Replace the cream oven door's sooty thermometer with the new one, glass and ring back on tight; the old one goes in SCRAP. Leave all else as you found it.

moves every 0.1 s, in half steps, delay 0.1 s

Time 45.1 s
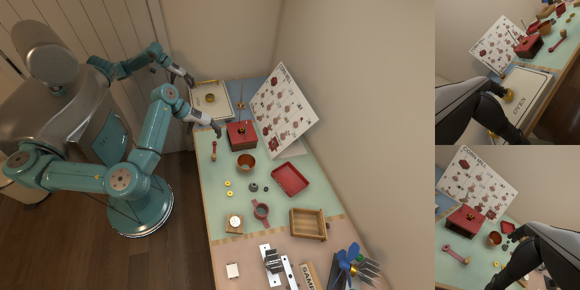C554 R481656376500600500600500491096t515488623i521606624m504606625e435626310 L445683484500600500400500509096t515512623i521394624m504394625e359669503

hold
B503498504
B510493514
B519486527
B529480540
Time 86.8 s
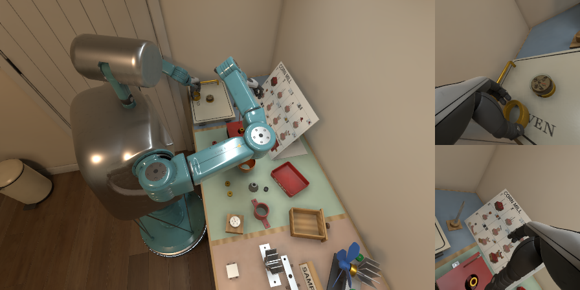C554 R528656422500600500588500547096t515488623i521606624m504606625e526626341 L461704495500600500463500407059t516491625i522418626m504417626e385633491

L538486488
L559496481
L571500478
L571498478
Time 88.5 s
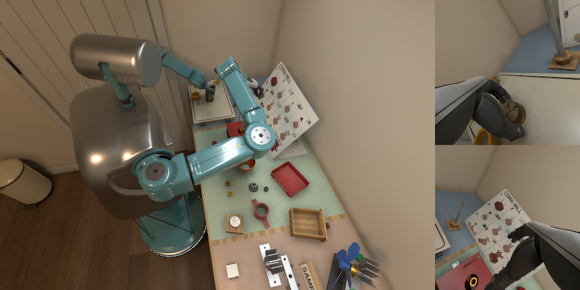C554 R528656422500600500588500547096t515488623i521606624m504606625e526626341 L483708489500600500464500407060t515490625i521416626m504415625e409637491

Lt500493500i500504500m500503500
L500500500t500502500i500498500m500499500
hold
Lt500497500i500504500m500505500
Lt500496500i500505500m500505500
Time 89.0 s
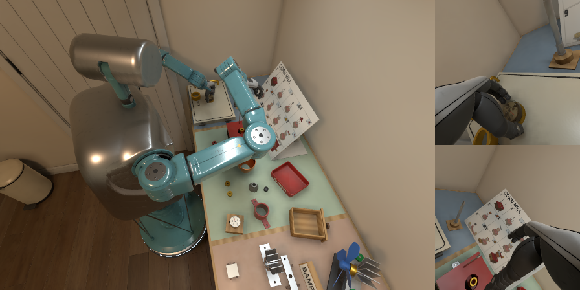C554 R528656422500600500588500547096t515488623i521606624m504606625e526626341 L483708489500600500463500407057t515488625i521417626m504417625e409637491

Lm500505500
Lt500496500i500505500m500505500
Lt500496500i500505500m500505500
Lt500496500i500506500m500505500
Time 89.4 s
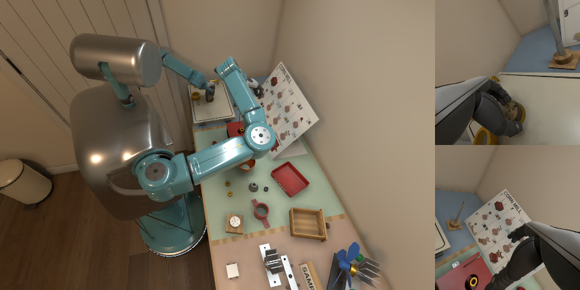C554 R528656422500600500588500547096t515488623i521606624m504606625e526626341 L483708489500600500463500407045t515484625i521424626m504423625e409637491

Lt500499500i500501500m501500500
Lt500495499i500503499m500501500
Lt500490498i500505499m500502499
Lt501488498i500507499m500503499
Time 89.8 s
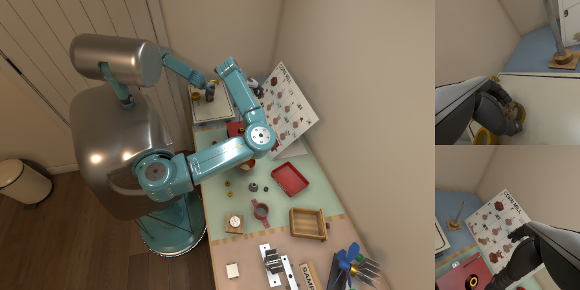C554 R528656422500600500588500547096t515488623i521606624m504606625e526626341 L483708489500600500463500407044t515483624i521425625m504424625e409637491

L500488500t501490498
L500462500t501489499i500508499m500505499e499480503
L513440496e507472502
L534428489e527472498
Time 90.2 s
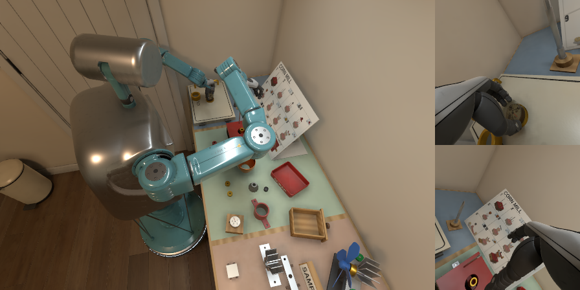C554 R528656422500600500588500547096t515488623i521606624m504606625e526626341 L483702488500600500464500407043t515482625i522425626m504424625e409633492

L557422480e550472493
L572418475
L579418471
L583420470
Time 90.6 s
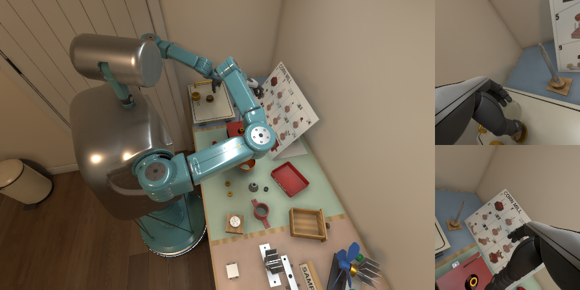C554 R528656422500600500588500547096t515488623i521606624m504606625e526626341 L497685484500600499464499407042t515482625i522426626m504424625e421628489

L582420466
L581420464502500499500
L578420463e575458458
L578420461
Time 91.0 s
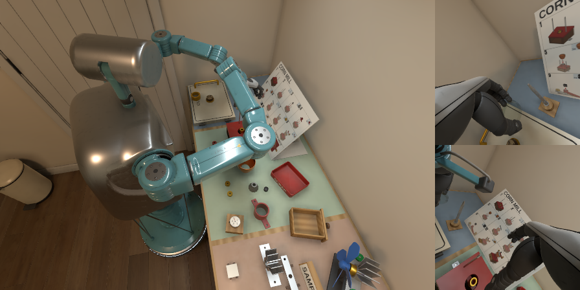C554 R528656422500600500588500547096t515488623i521606624m504606625e526626341 L514668477500600500464500407042t515482625i522426626m504424625e437620482

L576422461
L572428463500502500500
L559440469
L545454477
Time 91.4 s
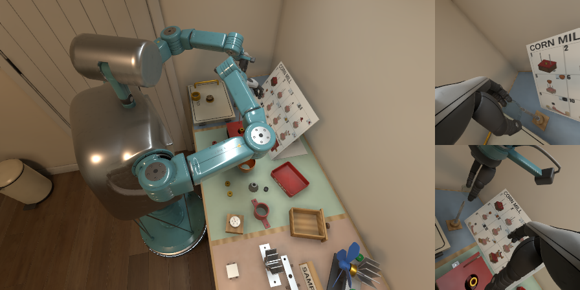C554 R528656422500600500588500547096t515488623i521606624m504606625e526626341 L529653469499600500463500407042t515482625i522426626m504424625e451613471

L527470487
hold
L502498499
hold
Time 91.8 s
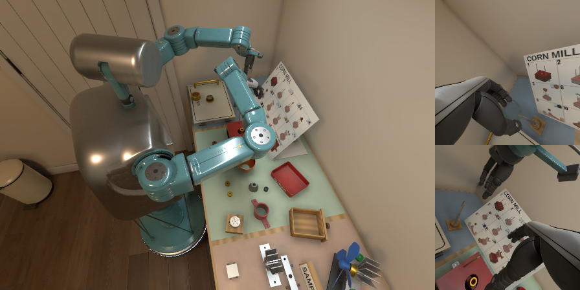C554 R528656422500600500588500547096t515488623i521606624m504606625e526626341 L533649468500600500463500407042t515482625i522426626m504424625e454611467

hold
L500500500 B500501500
B499508504
B497521510
B494536516
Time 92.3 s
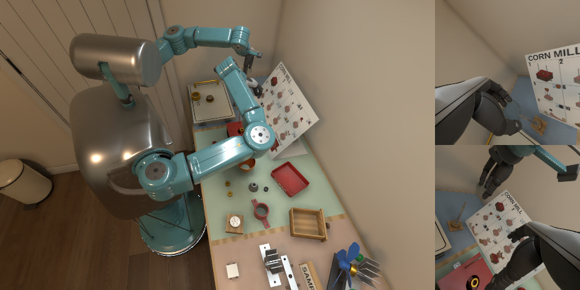C554 R526656426500600500588500548096t515488623i521606624m504606625e524626346 L529649472499600501464500407042t515482625i522426626m504424625e450612471

B492548521
B491555524
B490557525
B490554524
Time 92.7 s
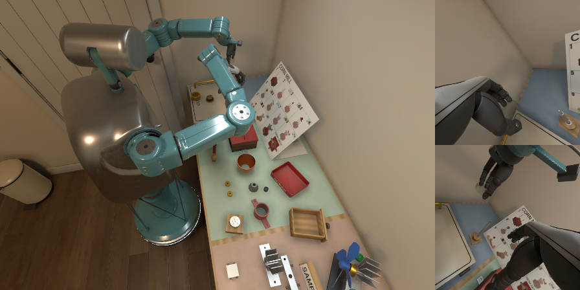C554 R505656453500600500584500554096t515488623i521606624m504606625e510626372 L506650499500600500471500404042t515482625i522426626m504424625e428611492

B492547521
B494536517
B496522511
B499508504
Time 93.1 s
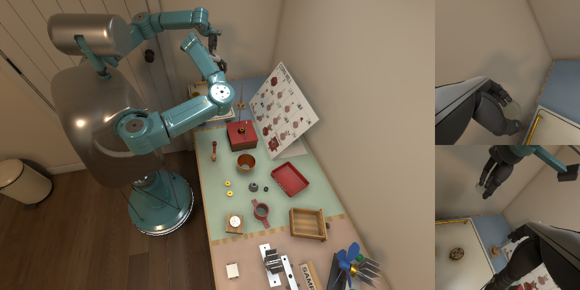C554 R489656471500600500581500559096t515488623i521606624m504606625e498626391 L487650517500600500476500403042t515482625i522426626m504424625e410612506

hold
hold
hold
hold
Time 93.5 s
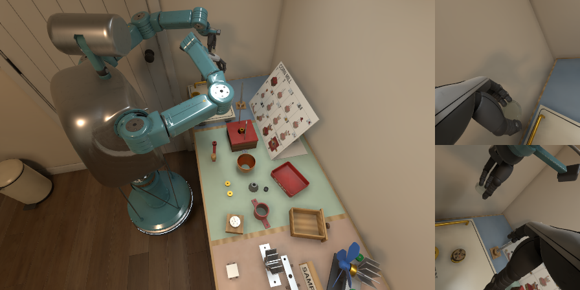C554 R490656470500600500581500559096t515488623i521606624m504606625e498626391 L488650517500600500476500403042t515482625i522426626m504424625e410612506

hold
hold
R495528512t500503501i500497501m500497500
R491560524500498500500t500508501i500492501m500491500
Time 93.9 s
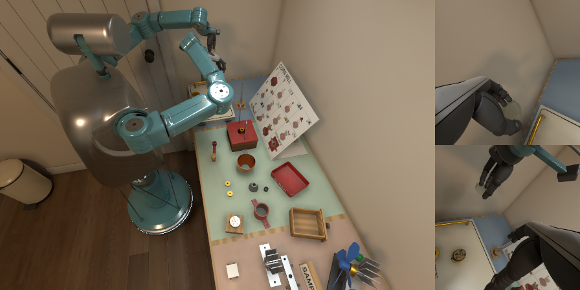C554 R489658471500600500581500559096t515488623i521605624m504606625e498627391 L488649517500600500476500403042t515482625i522426626m504424625e410611506

R486588534t500512501i500489501m500488500
R485600540500498500500t500512500i500488500m500488500 Lt502489498i499507499
R484606543500496500500t500511500i500489500m500488500
R484606543t500503500i500498500m500498500e472546525
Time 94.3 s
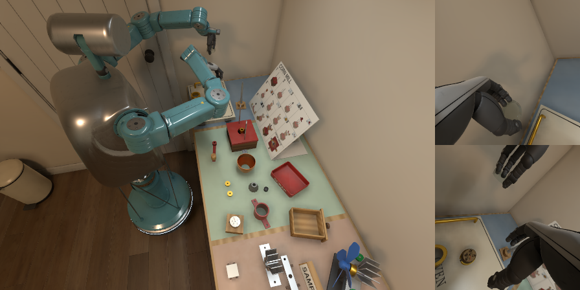C554 R486678479500600499580501560073t515503624i521590625m504591625e493638396 L487650517500600500476500403042t516482625i521425626m504425625e410611506

R485602540502496499500t500516500i500490500m500494500
R485592538t500504500i500496500
R488574529t500510500i500495500
R492552521502498499500t500497500i500501500
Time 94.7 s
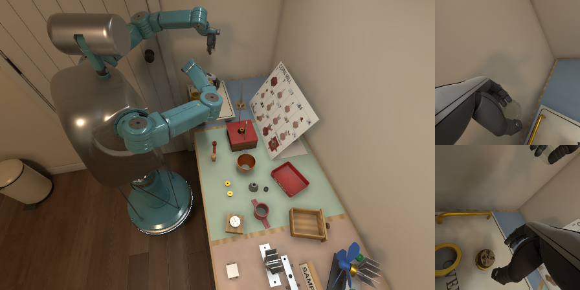C554 R483697487500600500579500562058t515512625i521584626m504586625e486646402 L487650517500600500476500403042t516482624i521425626m504425625e410612506

R495528512
R499510503
hold
Lt499489498m501504499
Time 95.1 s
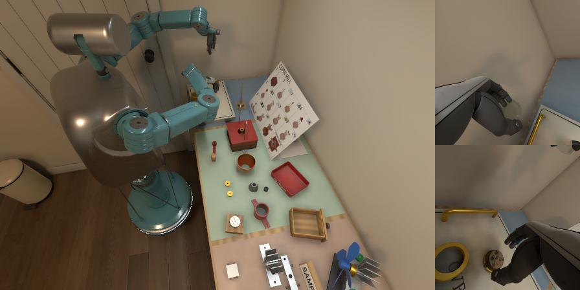C554 R482701488500600500578500562060t515509625i521585626m504585625e485648402 L487649517500600500476500403042t516482624i521425626m504425625e410612506

hold
hold
R499518504
R500536506t500508500i500495500m500497500
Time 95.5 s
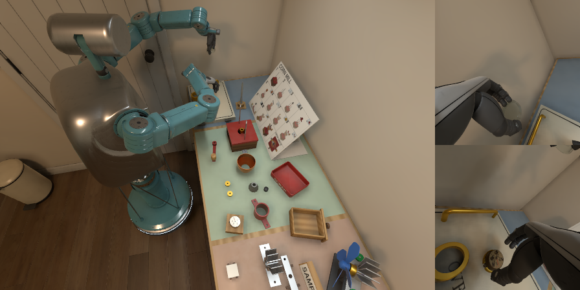C554 R482702489500600500578500562061t515509625i521585626m504585625e485649403 L487649517500600500476500403042t515482624i521425626m505425625e410612506

R499542504t500501500i500498500m500498500
R499534503t500506500i500496500m500497500
R500518500t501518498i500488499m500492499
Rt500499500i500499500m500498500
